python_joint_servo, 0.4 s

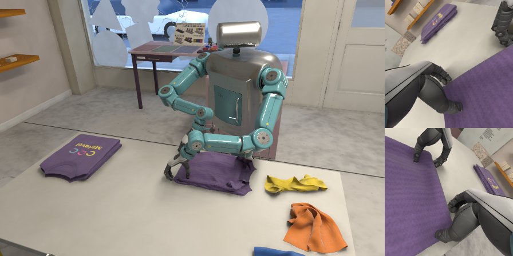R joints 73 8 -95 105 36 -103 116, 413 12 819, -10 4 -99, 93 -34 -10, 60, tips 15 9 124, 21 84 125, 4 84 125. L joints 53 21 -44 79 51 -71 -14, 574 116 818, -7 7 -100, -66 74 10, 60, tips 15 -9 124, 21 -84 125, 4 -84 125. Torso joints 278. Base. Camera 1159 939 1618, -56 -68 -48, -76 65 -4
right.servo_j([1.276, 0.133, -1.662, 1.828, 0.623, -1.797, 2.024])
right.gripper.move(0.060)
right.move_thumb(0.015, 0.009, 0.124)
right.move_index(0.021, 0.084, 0.125)
right.move_middle(0.004, 0.084, 0.125)
left.servo_j([0.930, 0.374, -0.760, 1.386, 0.883, -1.241, -0.236])
left.gripper.move(0.060)
left.move_thumb(0.015, -0.009, 0.124)
left.move_index(0.021, -0.084, 0.125)
left.move_middle(0.004, -0.084, 0.125)
torso.move(0.278)
base.move(0.000, 0.000, 0.000)

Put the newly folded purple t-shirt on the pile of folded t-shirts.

right.servo_j([1.272, 0.132, -1.665, 1.832, 0.619, -1.799, 2.028])
right.gripper.move(0.051)
right.move_thumb(0.015, 0.020, 0.124)
right.move_index(0.021, 0.078, 0.125)
right.move_middle(0.004, 0.081, 0.125)
left.servo_j([0.924, 0.380, -0.758, 1.393, 0.885, -1.240, -0.237])
left.gripper.move(0.051)
left.move_thumb(0.016, -0.020, 0.124)
left.move_index(0.021, -0.078, 0.125)
left.move_middle(0.004, -0.081, 0.125)
